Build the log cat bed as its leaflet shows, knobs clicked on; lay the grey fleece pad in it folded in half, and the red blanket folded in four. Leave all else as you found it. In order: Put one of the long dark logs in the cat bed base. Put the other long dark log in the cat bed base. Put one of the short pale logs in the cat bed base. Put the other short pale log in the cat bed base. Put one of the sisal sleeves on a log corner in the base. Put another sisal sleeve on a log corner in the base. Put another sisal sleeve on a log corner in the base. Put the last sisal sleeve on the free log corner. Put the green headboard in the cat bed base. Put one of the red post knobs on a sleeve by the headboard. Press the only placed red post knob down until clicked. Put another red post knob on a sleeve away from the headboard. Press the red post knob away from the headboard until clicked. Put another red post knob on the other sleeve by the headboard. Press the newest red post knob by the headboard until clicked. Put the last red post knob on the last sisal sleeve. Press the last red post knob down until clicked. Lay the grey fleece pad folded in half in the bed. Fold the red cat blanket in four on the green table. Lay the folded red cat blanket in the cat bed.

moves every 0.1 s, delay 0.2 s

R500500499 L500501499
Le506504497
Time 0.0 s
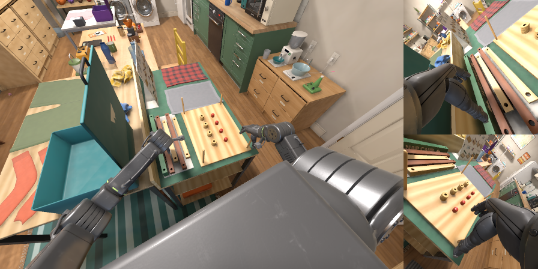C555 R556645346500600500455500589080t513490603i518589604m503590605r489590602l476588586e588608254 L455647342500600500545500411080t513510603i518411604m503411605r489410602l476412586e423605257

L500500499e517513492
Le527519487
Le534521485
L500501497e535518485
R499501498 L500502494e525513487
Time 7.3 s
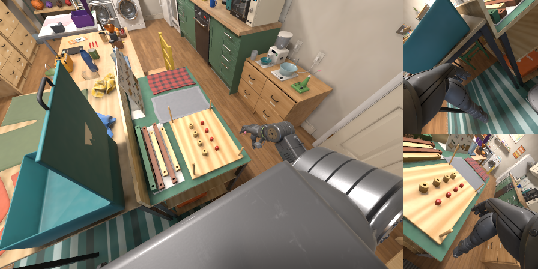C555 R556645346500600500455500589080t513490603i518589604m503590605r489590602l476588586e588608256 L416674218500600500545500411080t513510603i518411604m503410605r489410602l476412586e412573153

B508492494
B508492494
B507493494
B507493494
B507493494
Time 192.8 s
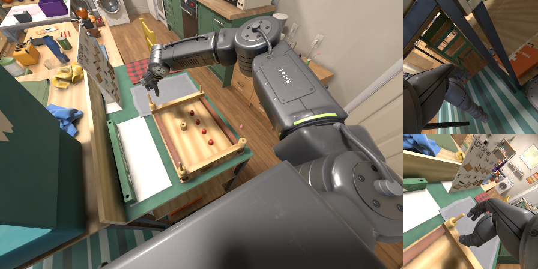C555 R449600381497600503429496570042t513512604i520567605m505567605r492534555l482533550e534536338 L417674218500600500545500411080t513510603i518411604m503410605r489410602l476412586e413574153

R550521470499503499500
R544531473499503499500
R534540479
R524542485499502500500e517518499
R516540490
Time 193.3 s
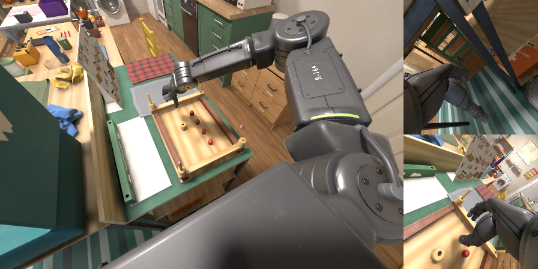C555 R469607369498600503432496573042t513512604i520567605m505567605r492534555l482533550e555536338 L417674218500600500545500411080t513510603i518411604m503410605r489410602l476412586e412573153

R511535492500501500500
R507529495500501500500
R505524497
R503522498
R502521499
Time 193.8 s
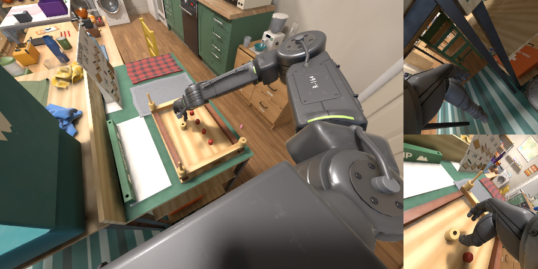C555 R477622364498600502434497575042t513512604i520567605m505567605r492534555l482533550e560544338 L417674218500600500545500411080t513510603i518411604m503410605r489410602l476412586e412573153

R501519499
R501515499
hold
hold
R500502499
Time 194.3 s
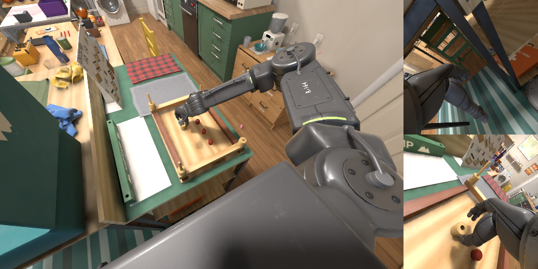C555 R477630364498600502434497575042t513512604i520567605m505567605r492534555l482533550e559550338 L417674218500600500545500411080t513510603i518411604m503410605r489410602l476412586e412573153

hold
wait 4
R501502499
R501504500
R501505500e499497500
R500506500e496496501
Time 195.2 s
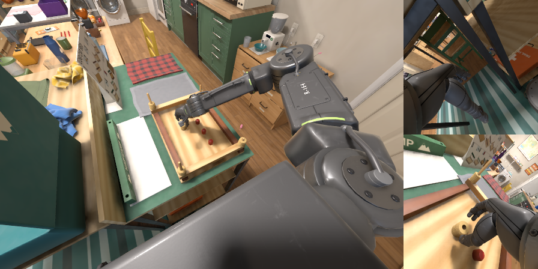C555 R477631364498600502434497575042t513512604i520567605m505567605r492534555l482533550e558551338 L417674218500600500545500411080t513510603i518411604m503410605r489410602l476412586e412573153

R500506499e499498500
R501507499e500502500
R501506500e500501500
R501507500
R501506500
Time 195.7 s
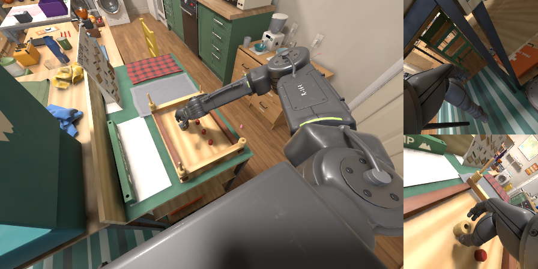C555 R477634364498600502434497575042t513512604i520567605m505567605r492534555l482533550e558552338 L417675218500600500545500411080t513510603i518411604m503410605r489410602l476412586e413574153

R501506499
R501504499
hold
hold
Rt500503500i500497500m500498500
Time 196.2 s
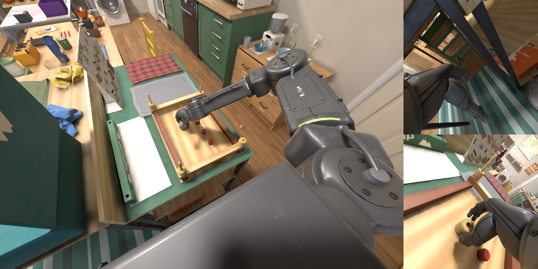C555 R477636364498600502434497575042t513512604i520567605m505567605r492534555l482533550e557553338 L417674218500600500545500411080t513510603i518411604m503410605r489410602l476412586e412573153

Rt500505500i500495500m500495500
Rt500505500i500495500
Rt500505500i500495500m500495500
Rt500504500i500495500m500496500
Rt500504500i500495500m500496500
Rt500504500i500494500m500496500
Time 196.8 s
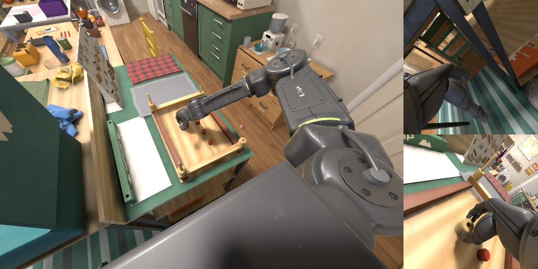C555 R477636364498600502434497575031t513517604i520560605m505561605r492534555l482533550e557553338 L417674218500600500545500411080t513510603i518411604m503410605r489410602l476412586e412573153

Rt500499500i500499500m500496500
Rt500499500m500496501
Rm500495500
Rm500497500
Rt501509498i500495499m500498498l500500499
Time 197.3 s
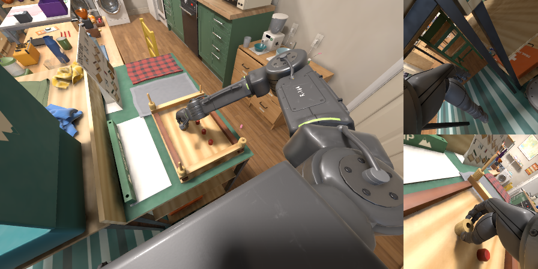C555 R477636364498600502434497575026t513517605i520558606m505555606r492534555l482533550e557553338 L417674218500600500545500411080t513510603i518411604m503410605r489410602l476412586e412573153

Rt501514497i499493498m500497498r500500497l500500498
Rt501512497l501500498
Rt501513497i499493498m500495498l501500498
Rt501514497i499492498m500494498r500500498l501500498
Rt501515497i499491498r500500498
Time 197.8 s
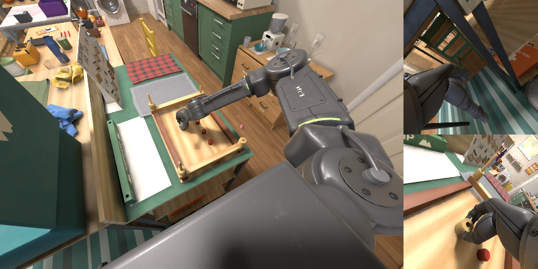C555 R477636364498600502434497575023t513520604i520557605m505554605r492534553l482533548e557553338 L417674218500600500545500411080t513510603i518411604m503410605r489410602l476412586e412573153

Rr500500498l500500498
Rt501515496r500500498l500500498
Rr500500498
hold
R500499500r500501498l500501498
R500496500
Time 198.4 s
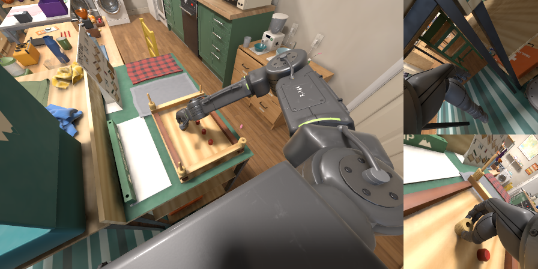C555 R477636364498600502434497575022t512520604i520556606m505554605r492534549l482533545e557553338 L417674218500600500545500411080t513510603i518411604m503410605r489410602l476412586e412573153

R501490499
R501484499
R501476499r499501499l500501499
R501469499
R501461500e509470498
